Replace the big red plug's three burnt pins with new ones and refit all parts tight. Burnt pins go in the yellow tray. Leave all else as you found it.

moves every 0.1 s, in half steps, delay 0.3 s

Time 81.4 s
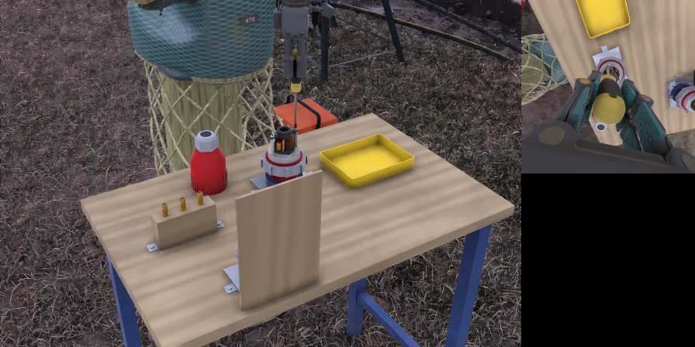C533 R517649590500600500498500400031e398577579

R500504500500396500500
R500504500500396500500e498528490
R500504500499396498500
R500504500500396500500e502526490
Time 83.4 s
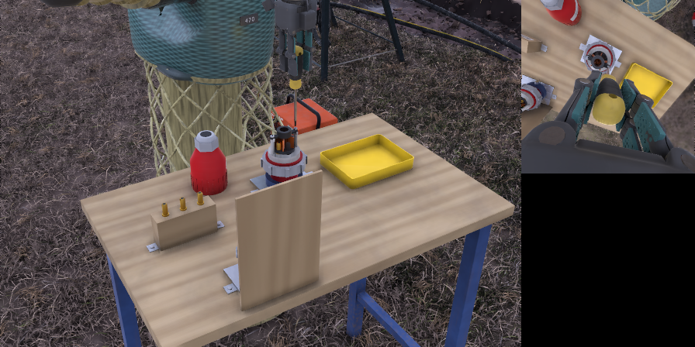C533 R517647590500600500585500553031e398591573

R498498501500602500500e497478508
R500498500500602500500
R500498500500602500500e498476510
R501498502501604502500
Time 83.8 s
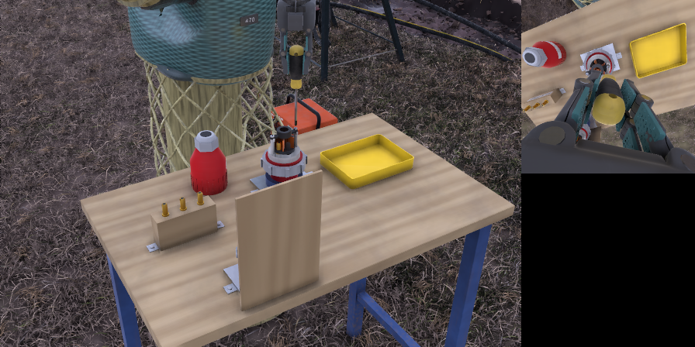C533 R517647589500600500595500469031e398584576

R499498503501604502500e500476511
R501498502500602500500
R500500500500602500500e499474512
R498498501500602500500
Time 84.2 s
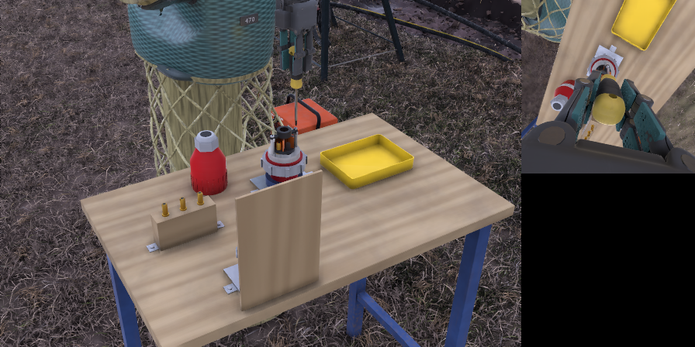C533 R517647589499600500546500411031e398579578

R499498503500602500500e501472513
R501498502501604502500
R501500502503606501500e503470516
R501500502500608500500
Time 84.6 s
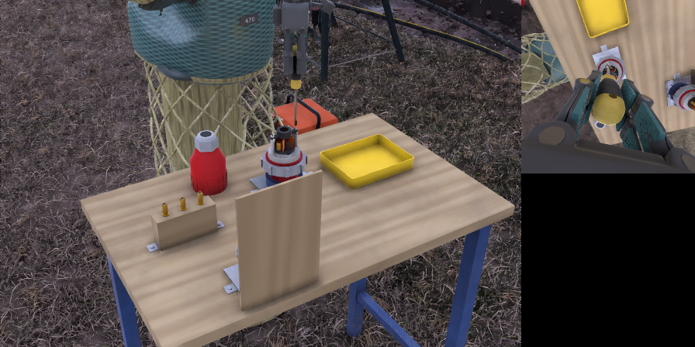C533 R517647589500600500480500402031e398574580

R499498503500608500500e504468518
R502496504500608500500
R501500502500608500500e507462521
R501500502501606502500
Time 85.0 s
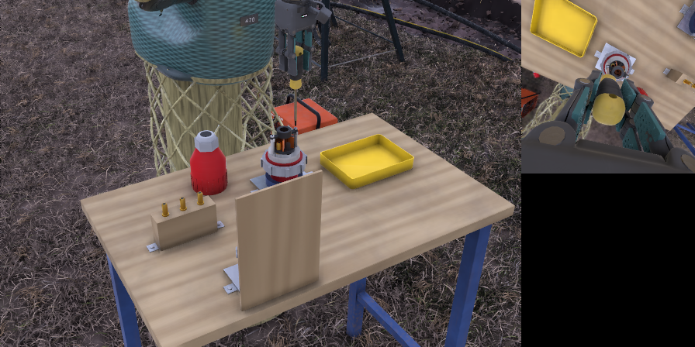C533 R517647589500600500416500447031e399566584

R501498502502606499500e510460526
R501496502500594500500e509466525
R501498502500554500500
hold
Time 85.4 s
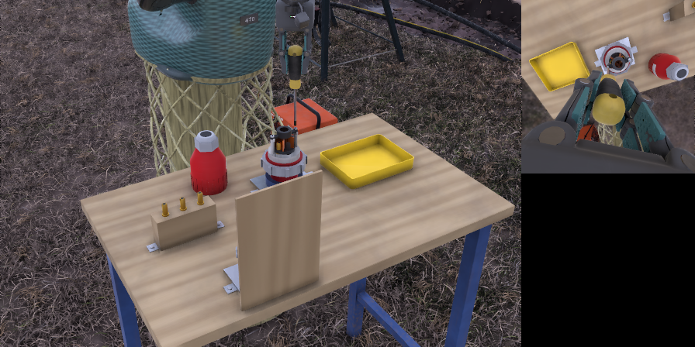C533 R517647590500600500403500525031e401558589

R500500500500502500500
hold
hold
hold
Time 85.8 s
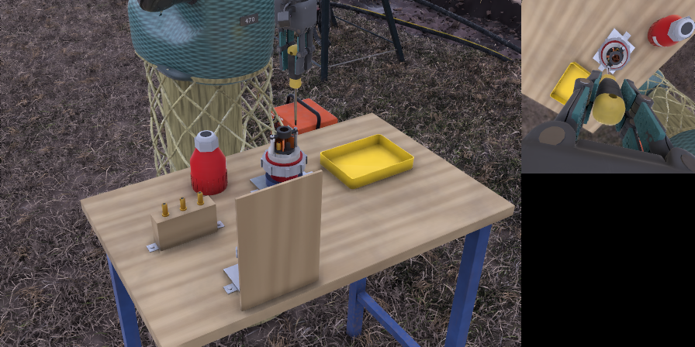C533 R517647590501600500423500564031e402553592

hold
hold
R501498502
hold
hold
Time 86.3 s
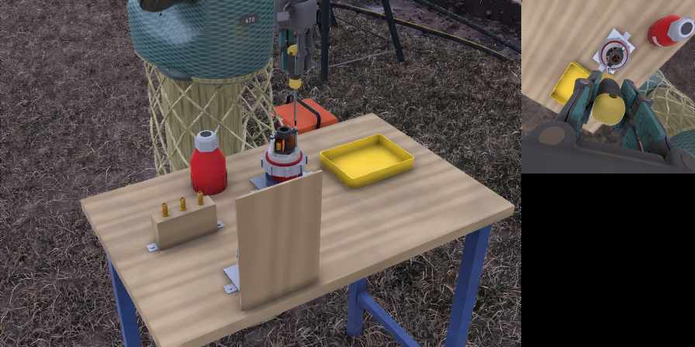C533 R517647590501600500423500564031e402553592

R503504501
R502510499
R500514500
R501514502500494500500
R501510502500456500500e497524484
R500506500500414500500e489540472
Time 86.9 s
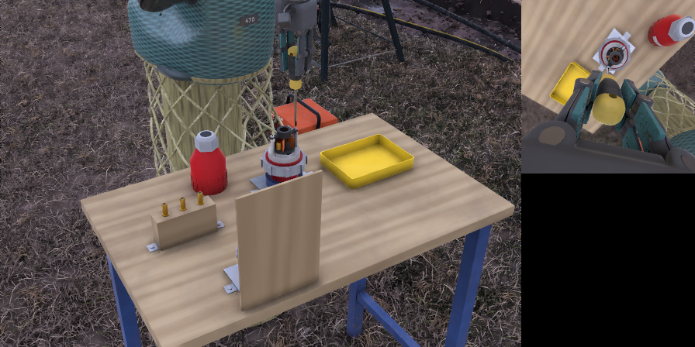C533 R517648590500600500423500564031e402553592

R499506498500396500500e486548469
R499506498501392497500
R500506500499390498500e489544476
R500506500499390498500
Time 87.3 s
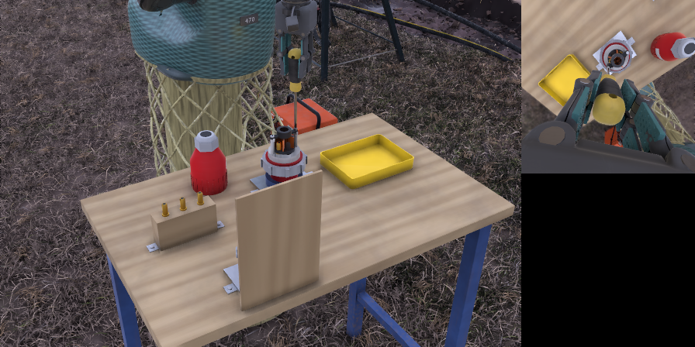C533 R517649590500600500407500536031e402557589

R502506499500392500500e495542478
R502506499500392500500
R500506500499392498500e494540481
R500506500499394498500
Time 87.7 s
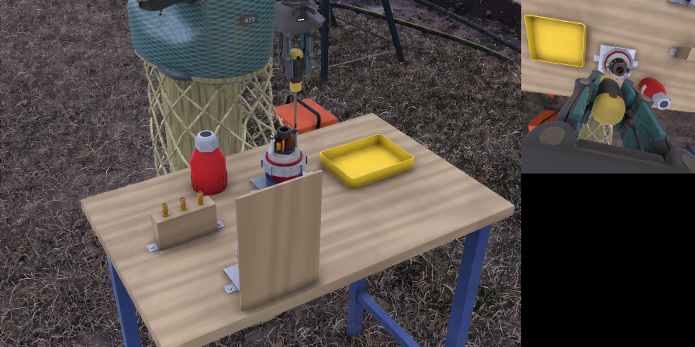C533 R517649590500600500410500457031e400566584

R502506499500396500500e496536482
R501504497500396500500
R501504497502396499500e495534485
R500504500499396498500
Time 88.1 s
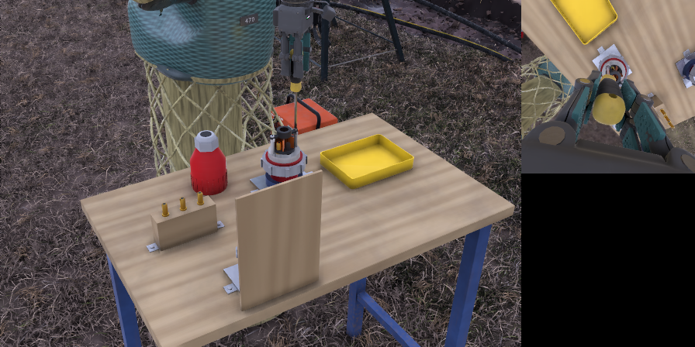C533 R517649590500600500469500405031e399573580

R501504502499396498500e499530487
R502504499500396500500
R502504499500396500500e500530489
R500504500499398498500
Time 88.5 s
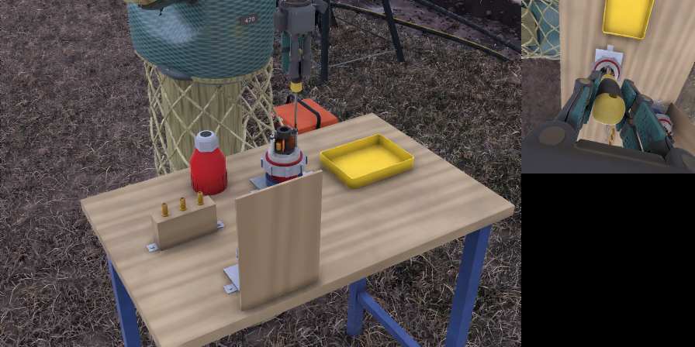C533 R517649590500600500553500415031e398581577

R500504500499398498500e498530490
R500504500499396498500
R502504499500396500500e502526490
R503504501500396500500
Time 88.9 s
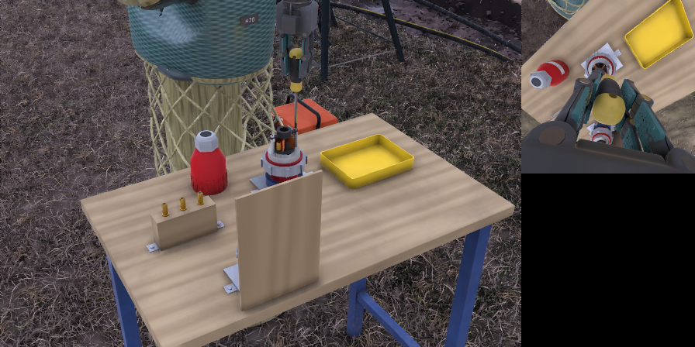C533 R518649590500600500594500467031e398585575

R501504502499396498500e500526491
R500504500499408498500
R500504500500448500500
R502504499500484500500
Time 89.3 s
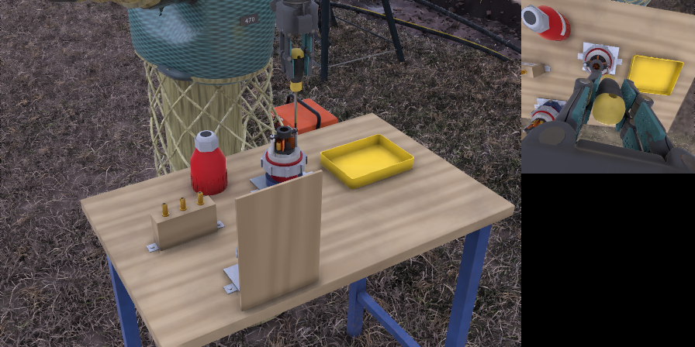C533 R518649590500600500586500551031e398591573

hold
hold
R501494502
R501486502500506500500
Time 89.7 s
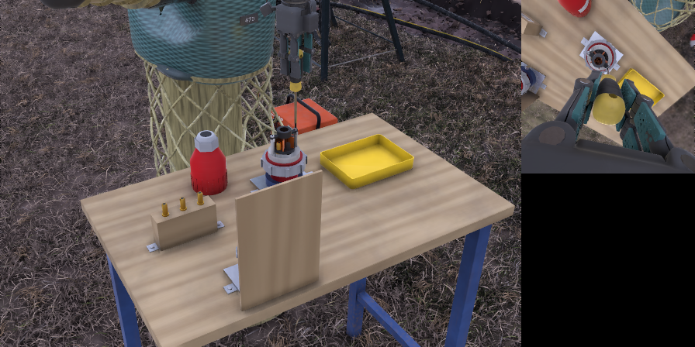C533 R518649590500600500565500576031e398592573

R501484502500542500500e500488504
R501490502500582500500e496484506
R500496500500600500500e499480507
R502498499500602500500
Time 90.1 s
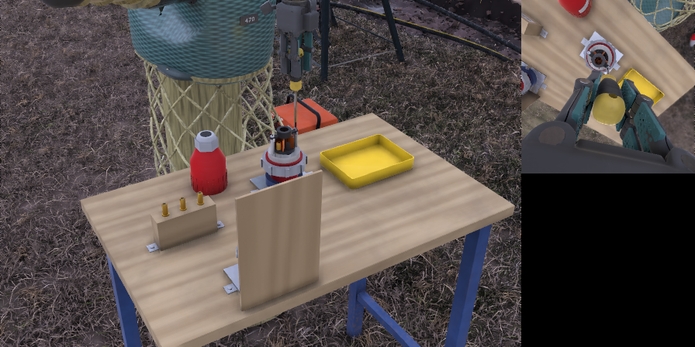C533 R518648590500600500569500572031e398591573

R502498499501602502500e501476508
R500500500501602502500
R500498500500602500500e498478510
R498498501500602500500
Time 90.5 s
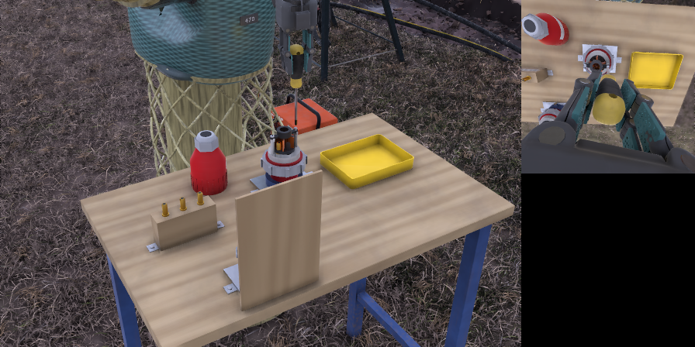C533 R518647590500600500599500516031e398587575

R498500501500602500500e498476510
R501498502500602500500
R501498502501602502500e500474511
R501498502501602502500
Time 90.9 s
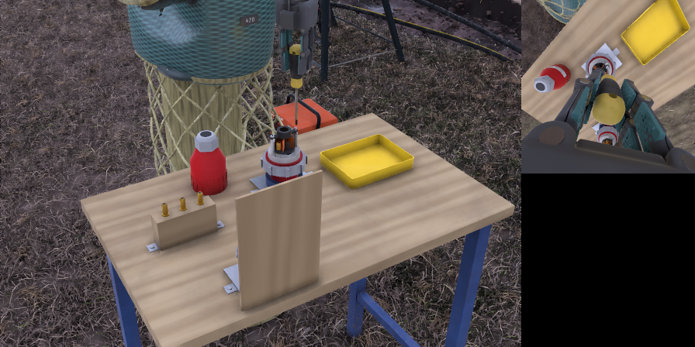C533 R517647589500600500576500434031e398581577

R500500500500604500500e501474513
R498498501500604500500
R499500503502602499500e502472514
R501498502500604500500e502470514
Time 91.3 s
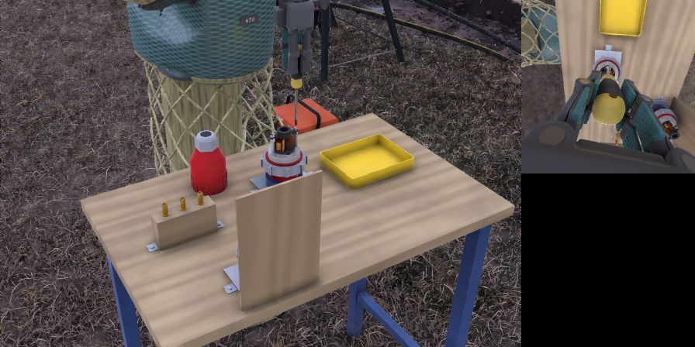C533 R517647590500600500518500402031e398576579

R501498502501606502500
R501498502501606502500e506464519
R501498502500608500500
R499500503500608500500e505464522
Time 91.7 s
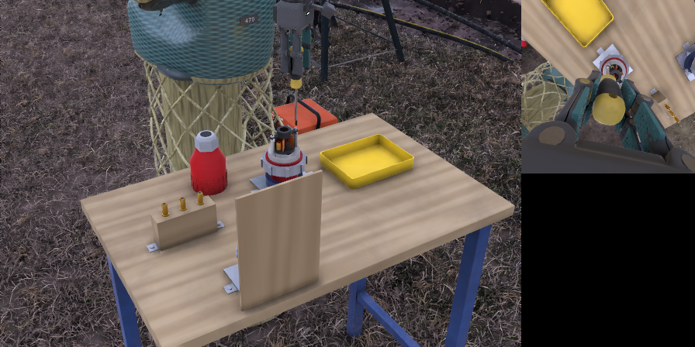C533 R517647590500600500443500418031e398569582

R501498502500608500500
R501498502500608500500e511460524
R501498502500606500500
R501500502502594499500e512462526
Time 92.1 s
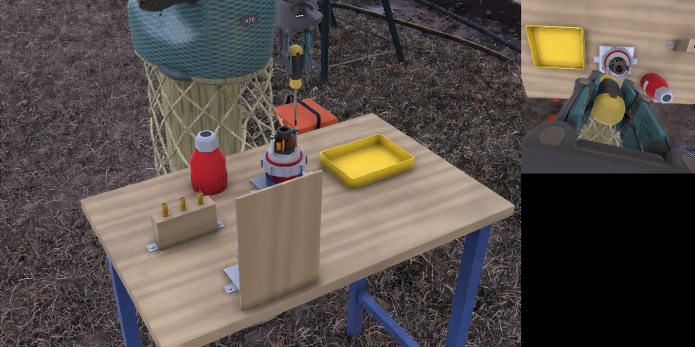C533 R517647590500600500400500496031e401559589

R501498502500554500500
hold
hold
R502504499
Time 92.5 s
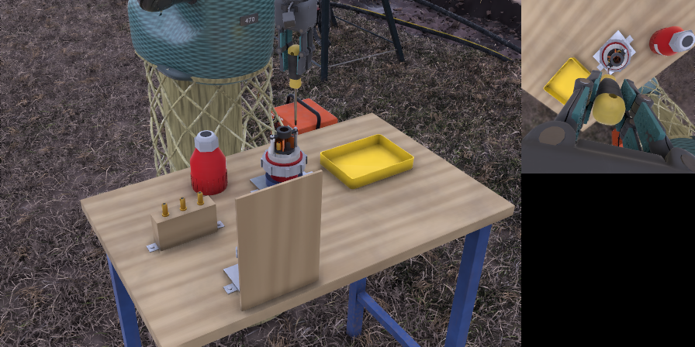C533 R517647590500600500422500563031e403551593

R503510501
R501514502
R500514500500494500500
R500508500500456500500e493528479
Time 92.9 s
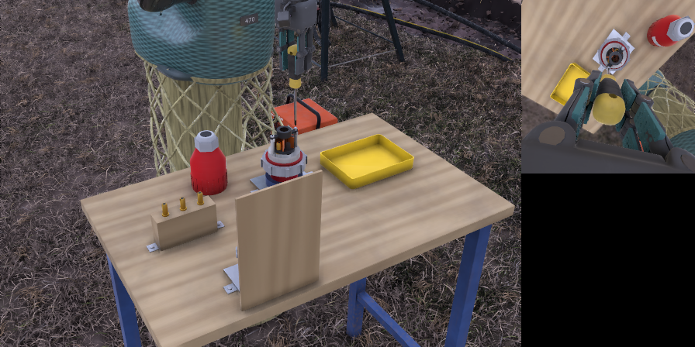C533 R517647590500600500424500564031e403551593

R500506500500414500500e484546470
R499506498502396499500
R497506499502392499500e485548472
R498506501499390498500
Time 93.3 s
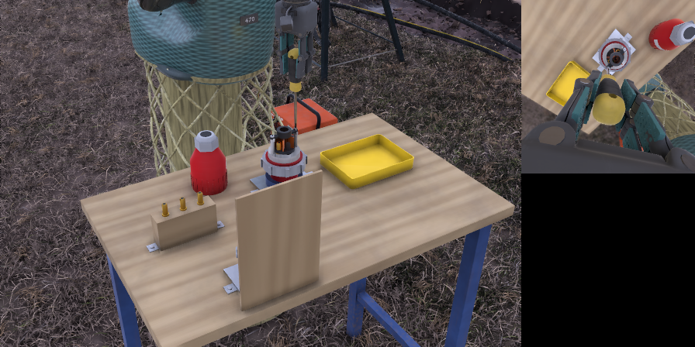C533 R517649590500600499411500546031e402556590

R500506500500390500500e490544474
R502506499500392500500
R501506497500392500500e495542478
R499506498500392500500
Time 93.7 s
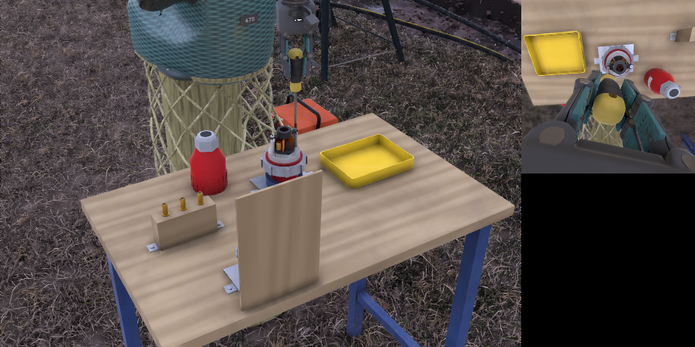C533 R517649590500600500403500477031e400562586

R500506500499394498500e494538483
R500506500499396498500
R502506499500396500500e499536483
R502506499500396500500
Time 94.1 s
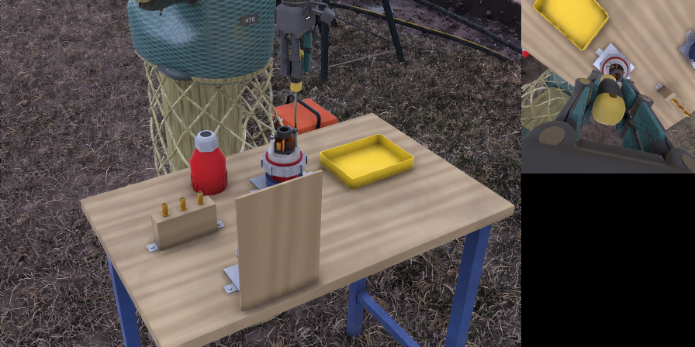C533 R517649590500600500450500414031e399571582

R500506500499396498500e496532486
R500506500499396498500
R502506499499396498500e499532487
R502506499500396500500
